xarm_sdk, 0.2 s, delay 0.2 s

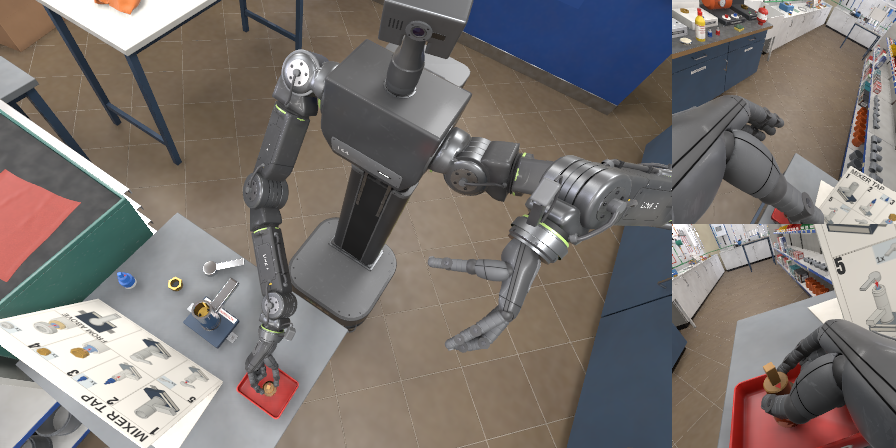R 628 88 61, 40 71 -57, 87 -49 -1, 13, tips 13 21 105, 13 57 105, 5 37 55, -8 35 49, -18 34 45. L 449 257 628, 50 -68 -54, -71 -68 21, 81, tips 13 10 103, 18 -89 104, 3 -89 105, -11 -90 102, -24 -88 86. Base. Camera 654 175 1049, -45 -18 -88, -55 83 11
right.set_servo_cartesian([627.5, 88.3, 61.4, -179.5, -54.9, 60.0])
right.set_gripper_position(140)
right.move_thumb(12.9, 21.2, 104.6)
right.move_index(12.9, 57.2, 105.4)
right.move_middle(5.3, 37.1, 54.7)
right.move_ring(-8.5, 35.1, 49.2)
right.move_little(-18.1, 34.0, 44.8)
left.set_servo_cartesian([448.9, 256.7, 628.1, 159.0, -54.8, -28.8])
left.set_gripper_position(850)
left.move_thumb(12.6, 10.3, 103.3)
left.move_index(17.8, -89.0, 104.3)
left.move_middle(3.3, -89.5, 105.3)
left.move_ring(-10.6, -90.1, 102.1)
left.move_little(-23.6, -87.9, 85.7)
base.move(0.0, 0.0, 0.0)

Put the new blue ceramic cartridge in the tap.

right.set_servo_cartesian([627.6, 88.5, 61.6, -179.5, -54.9, 60.1])
right.set_gripper_position(263)
right.move_thumb(12.8, 13.6, 104.6)
right.move_index(12.9, 65.0, 105.5)
right.move_middle(5.3, 36.6, 60.0)
right.move_ring(-8.5, 33.0, 52.5)
right.move_little(-18.2, 32.9, 47.9)
left.set_servo_cartesian([448.8, 256.6, 628.2, 159.1, -54.8, -28.9])
base.move(-0.1, 0.1, 0.0)
